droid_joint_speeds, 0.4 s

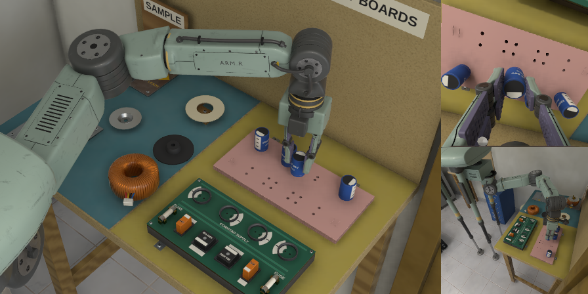R joints -14 100 85 85 -99 -96 103, 721 -282 89, 1 0 -100, -8 100 0, 28. Torso joints 607. Base. Camera -123 -556 1008, 62 33 -71, 47 -88 0

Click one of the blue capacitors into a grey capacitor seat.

[-0.61, 0.13, -0.11, 0.85, -0.21, 0.09, -1.76, 1.00, 0.000, 0.000, 0.000, 0.000]
